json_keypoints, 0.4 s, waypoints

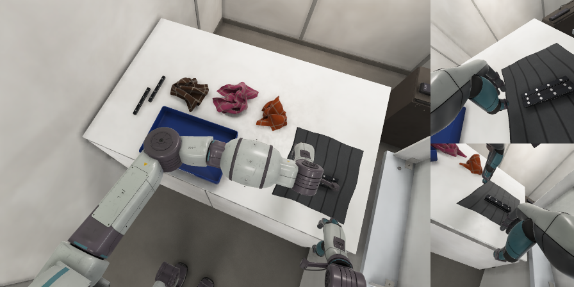R 552 -387 895, 1 1 -100, 100 0 1, 56, tips 21 20 154, 30 96 155, 6 97 154. L 775 -220 910, 0 0 -100, -97 -22 0, 22, tips 22 -37 153, 30 -79 155, 6 -79 154. Base. Camera 404 -83 1847, 30 20 -93, 45 -89 -4
{"right": {"points": [551.8, -388.0, 1014.6, 514.2, -387.2, 894.4, 590.7, -387.1, 894.9], "thumb": [21.3, 19.6, 153.5], "index": [29.7, 96.5, 154.6], "middle": [6.1, 96.6, 153.9]}, "left": {"points": [774.7, -219.7, 1029.8, 755.0, -224.7, 909.8, 795.6, -215.4, 909.9], "thumb": [21.6, -36.8, 153.2], "index": [30.3, -79.0, 154.9], "middle": [5.9, -78.6, 154.3]}, "base": [0.0, 0.0, 0.000]}

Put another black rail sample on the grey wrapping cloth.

{"right": {"points": [551.9, -387.6, 1014.2, 514.3, -387.0, 894.0, 590.6, -387.0, 894.3], "thumb": [21.3, 19.7, 153.5], "index": [29.4, 96.2, 154.6], "middle": [6.1, 96.6, 154.0]}, "left": {"points": [777.2, -68.7, 1031.4, 758.2, -77.2, 911.4, 795.4, -59.0, 911.4], "thumb": [21.4, -37.0, 152.8], "index": [30.3, -78.9, 154.9], "middle": [5.8, -78.1, 154.5]}, "base": [-0.1, -0.3, 0.000]}
